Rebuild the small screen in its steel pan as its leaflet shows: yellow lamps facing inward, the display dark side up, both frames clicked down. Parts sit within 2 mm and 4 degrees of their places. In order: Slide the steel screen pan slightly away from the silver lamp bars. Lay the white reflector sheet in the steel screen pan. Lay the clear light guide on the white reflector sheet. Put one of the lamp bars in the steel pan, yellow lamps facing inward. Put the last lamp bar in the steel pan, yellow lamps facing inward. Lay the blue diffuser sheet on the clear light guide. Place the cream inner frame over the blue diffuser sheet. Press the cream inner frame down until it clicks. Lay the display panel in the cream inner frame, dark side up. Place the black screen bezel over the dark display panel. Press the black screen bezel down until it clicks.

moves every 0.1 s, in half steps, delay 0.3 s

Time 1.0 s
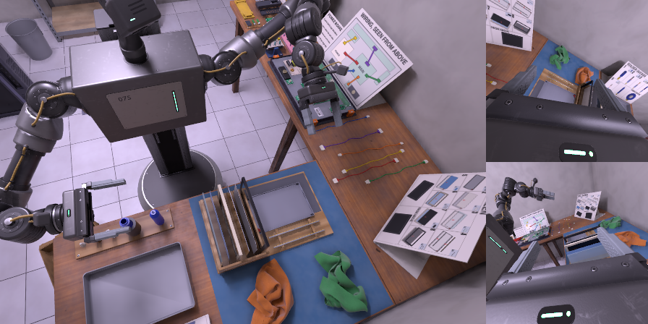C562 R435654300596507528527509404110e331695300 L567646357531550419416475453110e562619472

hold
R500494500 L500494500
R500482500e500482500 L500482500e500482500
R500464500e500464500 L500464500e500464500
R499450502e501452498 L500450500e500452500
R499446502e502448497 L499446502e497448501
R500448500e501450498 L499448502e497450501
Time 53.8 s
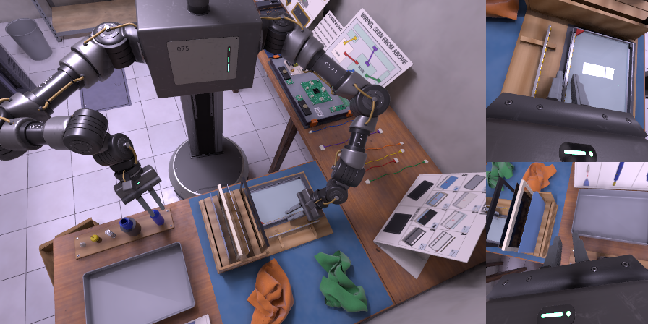C562 R446685305542576451424500435021e358639337 L557737319438576479468500595017e607647388

L507478479512500468500
L510484478513500466500
L512488479514500464500
L512490479514500464500
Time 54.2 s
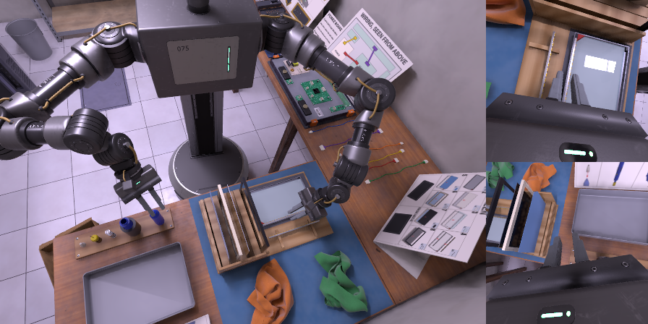C562 R446685305542576451424500435021e358639337 L558730317448583482467500595017e605639384

L512492479512502463500
L513498477512500463500e427486447
L512500479513500466500e431496451
L510502483511500469500e433502457
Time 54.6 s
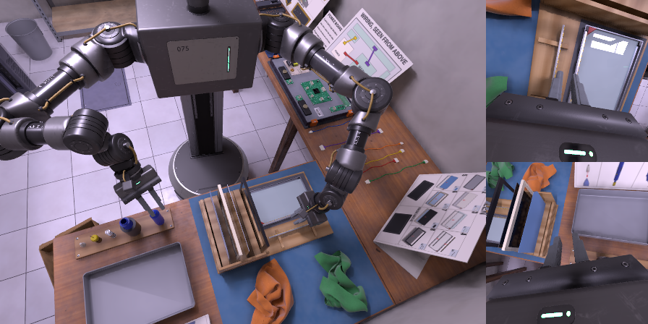C562 R446685305542576451424500435021e358639337 L561727312469595490467500595017e595630374

L507502488508500477500e444506468
L504500493504500484500e463508481
L502500497503500490500e484510488
hold
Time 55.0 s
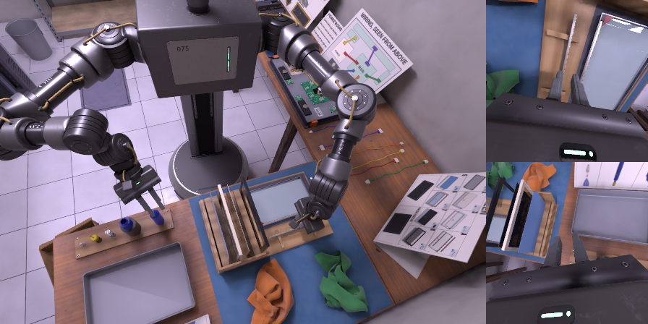C562 R446685305542576451424500435021e358639337 L563727308492600497468500595017e581628364

hold
hold
hold
L500500500
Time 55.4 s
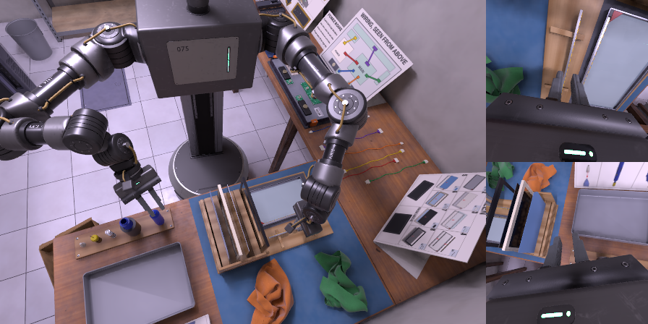C562 R446685305542576451424500435021e358639337 L563727307500600500468500595017e576630362

hold
L500502500
L500506500
L500514500
L500526500
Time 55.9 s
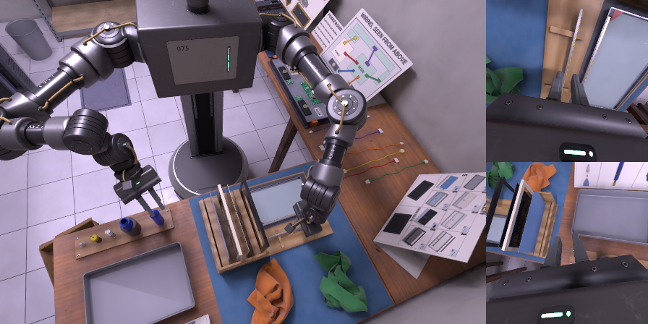C562 R446685305542576451424500435021e358639337 L564727307500600500468500595017e576630362

L500536500
L502538501
L502536501
L500530500
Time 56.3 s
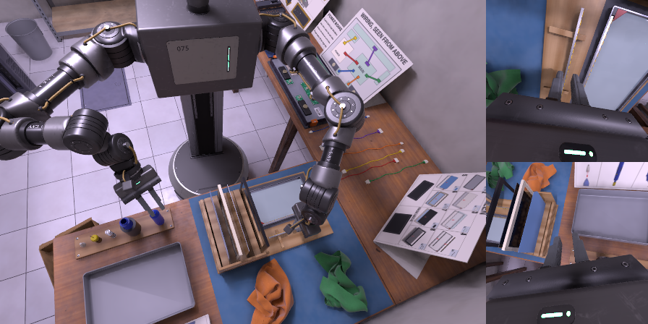C562 R446685305542576451424500435021e358639337 L563731307500600500468500595017e575632361

L499524502
L500514500
L500510500
hold
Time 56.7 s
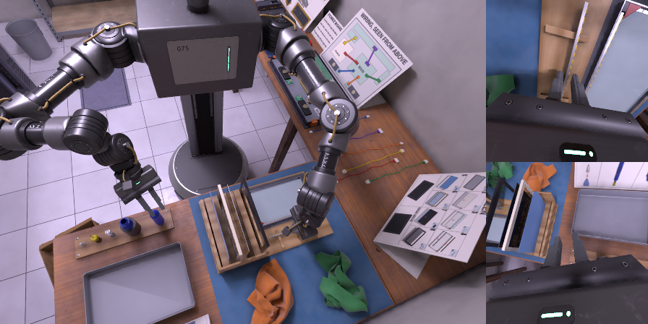C562 R446685305542576451424500435021e358639337 L564738307500600500468500595017e574637361

hold
hold
L500500500500500500483
hold
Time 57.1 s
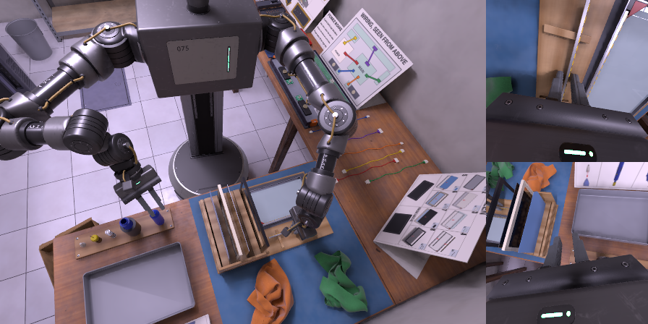C562 R446685305542576451424500435021e358639337 L564740307500600500468500595017e573639360

hold
hold
L500496500
L500484500
L499472502499496502500
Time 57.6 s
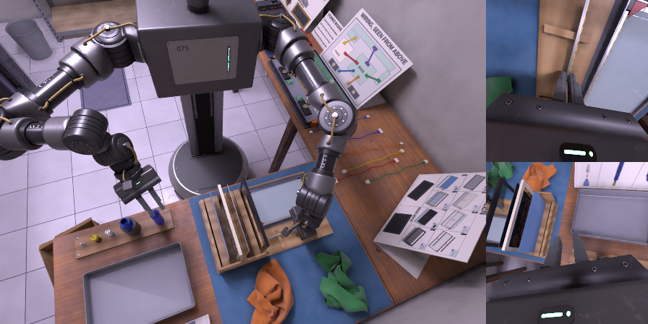C562 R446685305542576451424500435021e358639337 L564740307500600500468500595005e573639360

L497468510500482500500
L494470522500462500500
L490478529500442500500
L486488536500428500500
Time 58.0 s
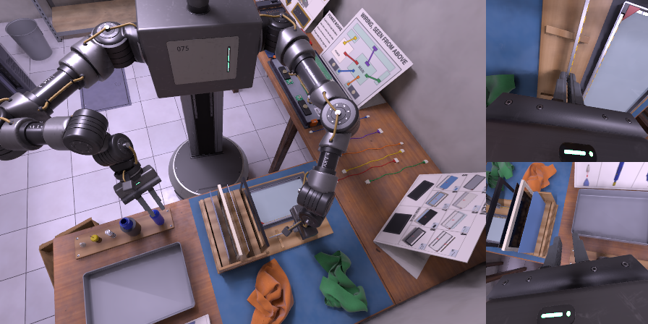C562 R446685305542576451424500435021e358639337 L563736307500600499466501594005e574637361

L484494539502422501500
L484494539502422501500
L487494539500422500500
L485494538500422500500
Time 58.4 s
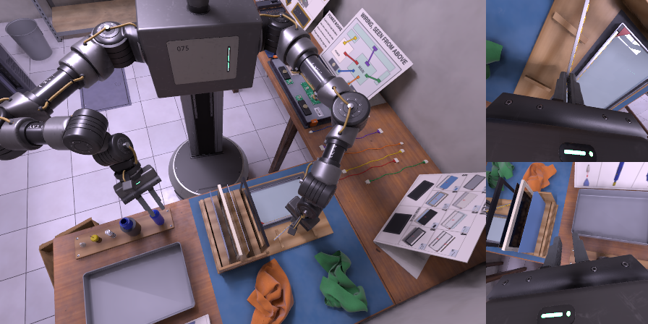C562 R446685305542576451424500435021e358639337 L561732313501600499430501572005e581635364

L484494539499420502500
L484494539499422502500e523494513
L484496539502422501500e515486511
L484496539502420501500
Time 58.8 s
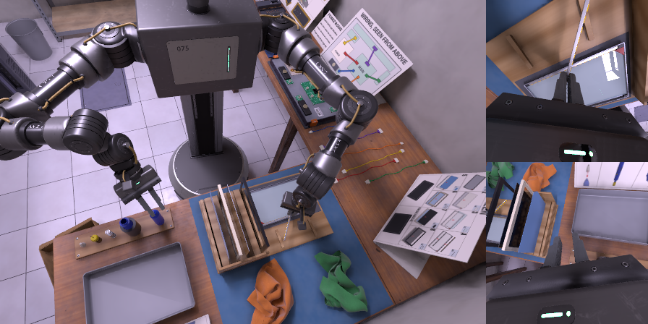C562 R446685305542576451424500435021e358639337 L558731321500600499403500525005e587637368

L484500539502420501500
L484504539501420503500e517502514
L485506538502420504500e513500510
L485506538502422504500e515508513
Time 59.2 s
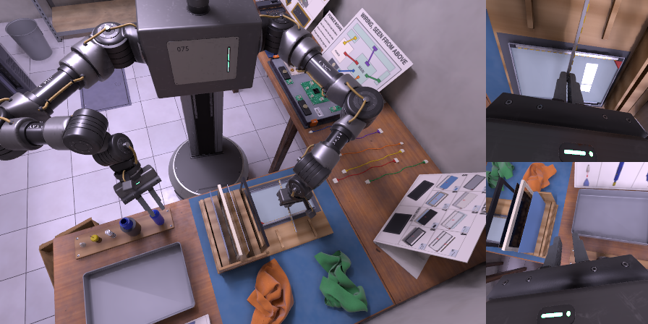C562 R446685305542576451424500435021e358639337 L555730329500600499404500471005e591637371

L484508539502422504500e515520513
L485508538501422503500e514516512
L483508538501420503500e514500512
L485508538501420503500e514500512
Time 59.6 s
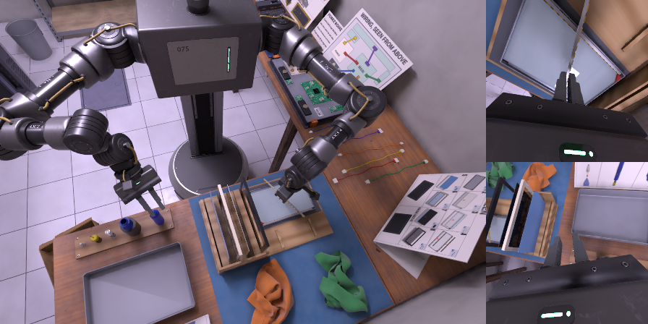C562 R446685305542576451424500435021e358639337 L552731337498600500434499425005e595638374

L485506538502422504500e512506511
L484510537502422504500
L485512535502428504500
L488514530501438503500
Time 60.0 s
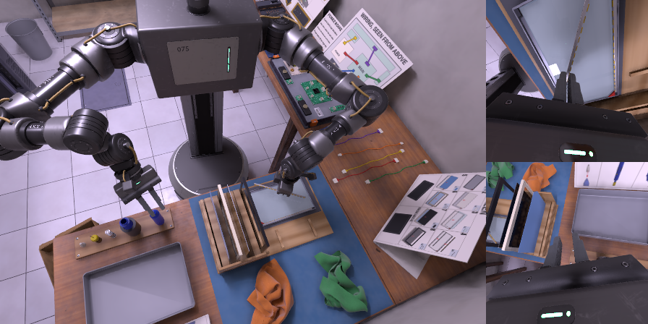C562 R446685305542576451424500435021e358639337 L549733345497600499484498401005e597640376

L494516519501462503500
L498518508502484501500
L499512502500496500500
hold
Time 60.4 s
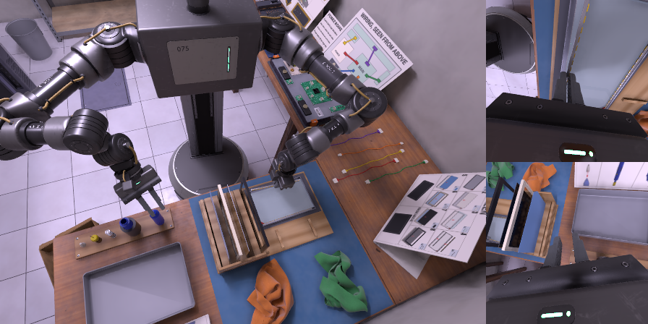C562 R446685305542576451424500435021e358639337 L547735351495600498530499405005e599644378

hold
L500500500
hold
hold
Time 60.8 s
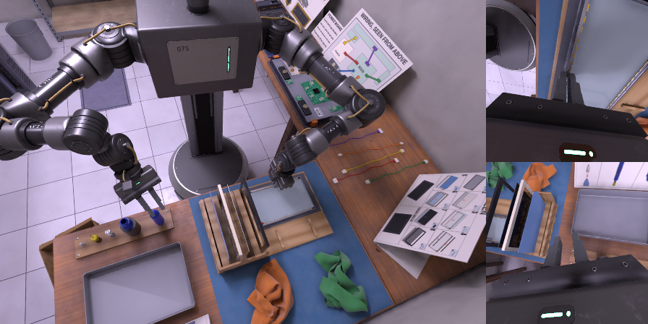C562 R446685305542576451424500435021e358639337 L547738351495600498533499406005e600646379

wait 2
L500502500
L499504502
L499506502500498500500
L498508503
L501510503501498498500
L501510503
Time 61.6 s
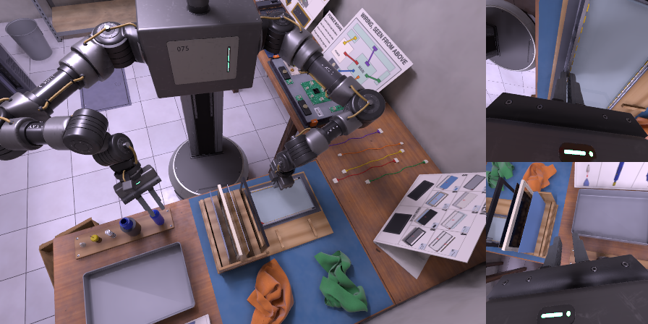C562 R446685305542576451424500435021e358639337 L547738351495600498533499406005e600646379

L503506502
L505506503
L507506504501500498500
L507508504500502496500
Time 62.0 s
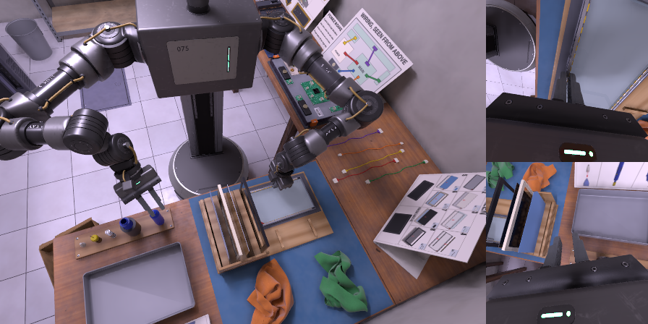C562 R446685305542576451424500435021e358639337 L546740352496600498535500406005e599647378

L504508505501502494500
hold
L504508505502502497500
hold
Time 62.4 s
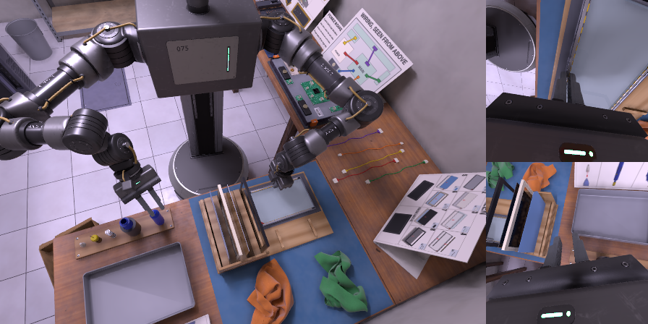C562 R446685305542576451424500435021e358639337 L547740352497600498534499406005e599647378

L502508504
hold
hold
L500500500
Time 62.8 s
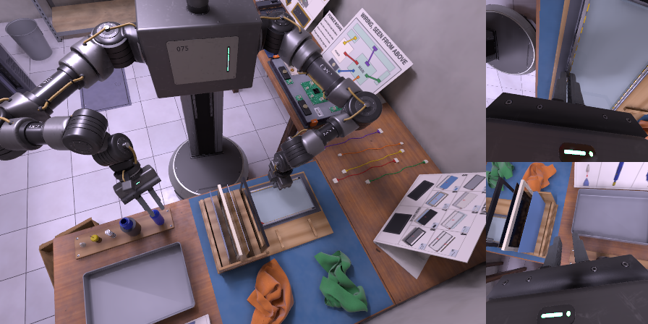C562 R446685305542576451424500435021e358639337 L547740352499600498533499406005e598647377

hold
hold
hold
hold
hold
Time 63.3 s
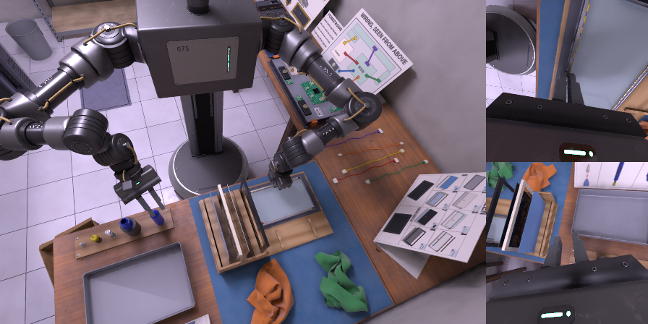C562 R446685305542576451424500435021e358639337 L547740352499600499533499406005e597647377

hold
hold
L500500500500500500515
L501504503500500500512
L502508504
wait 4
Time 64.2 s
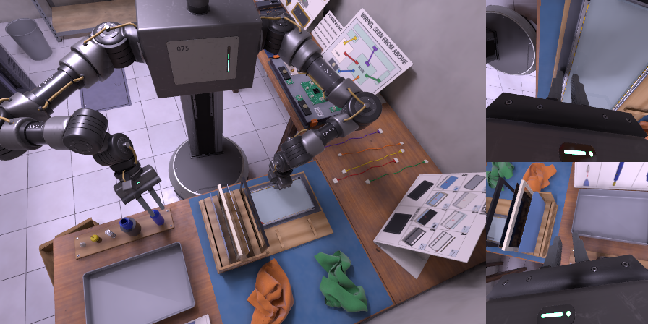C562 R446685305542576451424500435021e358639337 L547740353500600499533499406017e597648377

hold
L500496500
L500482500e502474497
L498464499500502500500e500456493
L493446496499510497500e492438486
Re500496500 L487432495497518494500e479420476
L482426492494526490500e464418470
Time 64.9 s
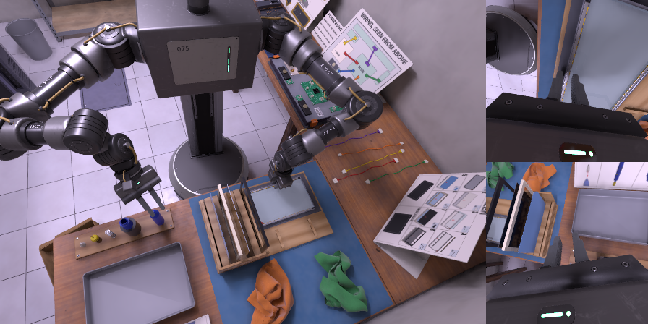C562 R446685305542576451424500435021e358639337 L547738353499600498533499406017e598646377

L477426492496532486500e458414469
L475422488496536486500e448408470
L474426490495536485500e445404475
L472430489494536487500e441408482
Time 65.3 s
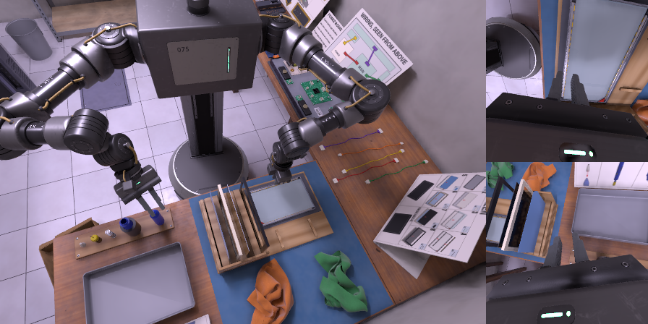C562 R446686305542576451424500435021e357639337 L544725352504600495519495402017e594632373

L469432487494536487500e439420486
L462438485495536485500
L457444482495536485500e427436486
L454454480495536485500e419434488
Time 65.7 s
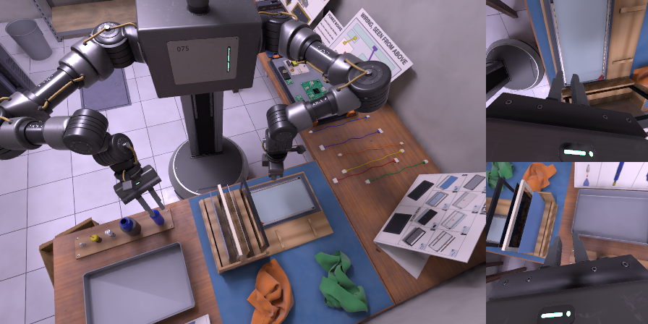C562 R446685305542576451424500435021e357638337 L540712349511599490497490401017e583613368

L448460477494538487500e420442491
L443468479494536487500e424464489
L437474478494536487500
L432480475495536485500
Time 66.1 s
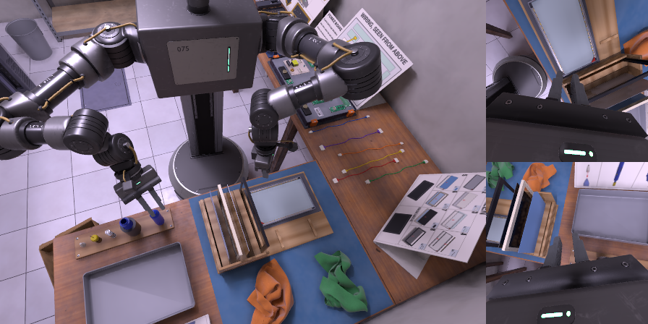C562 R446685305542576451424500435021e357638337 L530699345518597481467488406017e569599366

L428486473495536485500
L424490472494536487500
L424492472492536486500
L422492471492538486500
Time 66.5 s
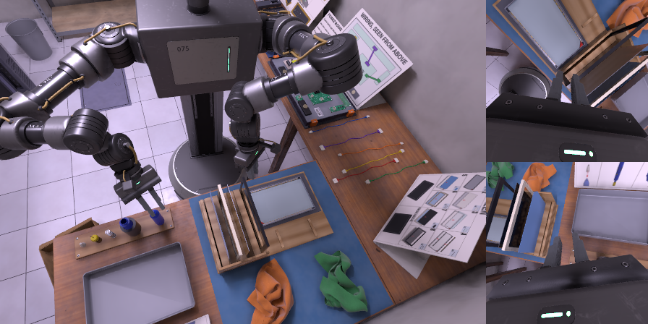C562 R446685305542576451424500435021e357638337 L517694341521594472443489418017e553593363

L424492472494538487500
L428496473494536487500e427498502
L434504471494536487500e429504503
L440514472494536487500
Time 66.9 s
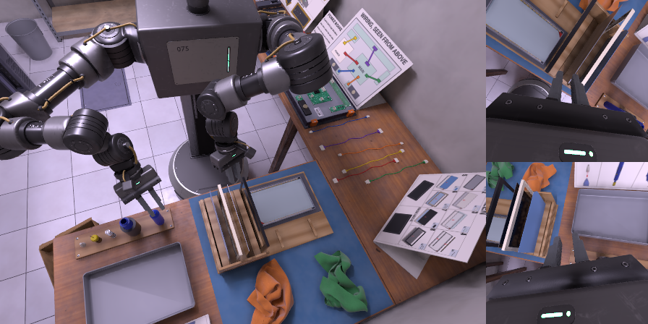C562 R446685305542576451424500435021e357638337 L501693335522590462423492436017e535593362

L452522475493534489500
L467522481493526492500
L479516488496516495500e486524492
L490506494499508497500e498520492
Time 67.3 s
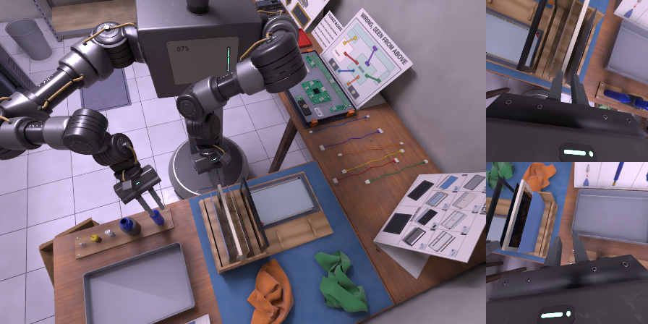C562 R446685305542576451424500435021e357638337 L489693330520587454411497455017e521594362

L497502498e503510495
hold
hold
hold
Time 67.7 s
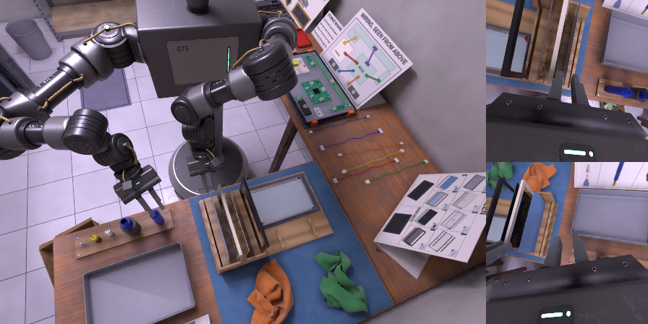C562 R446685305542576451424500435021e357638337 L484697327517585450405500468017e517599361

L504506498500500500495
L505514491
L507528483
L507538479
L509542475
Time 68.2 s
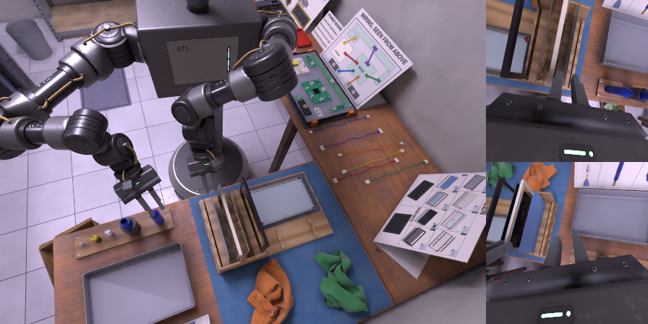C562 R446685305542576451424500435021e357638337 L484698327517585450405500468014e518599360

L508540477
L508536477e512540486
L507534479e518548485
L507530483e514542487
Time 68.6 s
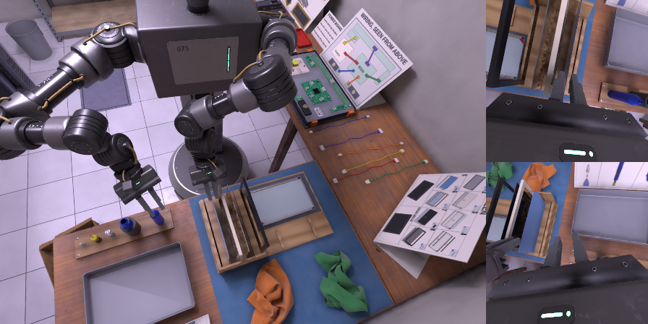C562 R446685305542576451424500435021e357638337 L486705323517585450405500468012e518605358

L508526486
L504518489
L501512494
L501504498
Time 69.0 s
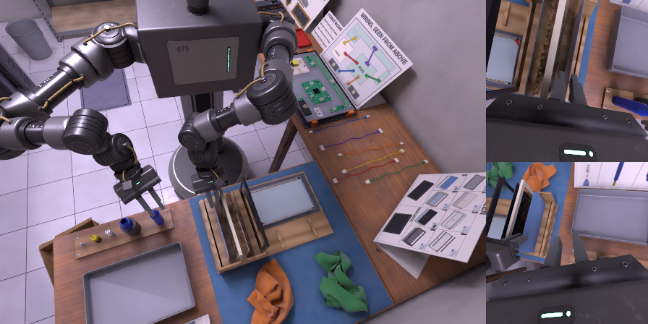C562 R446685305542576451424500435021e357638337 L487712319517585450405500468012e521613355

hold
hold
L500500500499500502488
hold
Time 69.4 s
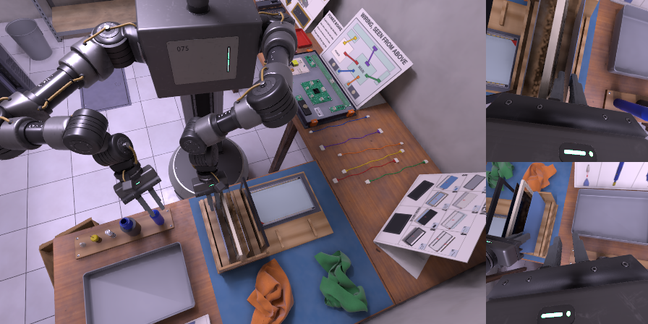C562 R446685305542576451424500435021e357638337 L488714317517585450405500468012e521616355

hold
hold
L499492502
L499480502
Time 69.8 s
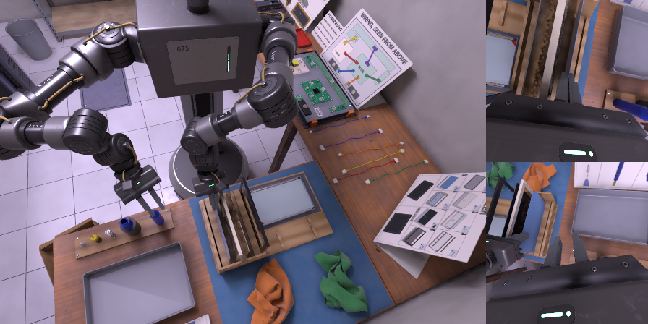C562 R446685305542576451424500435021e357638337 L488714317517585449405499468000e522616355

L501456503
L500432504
L499408506
L498394508
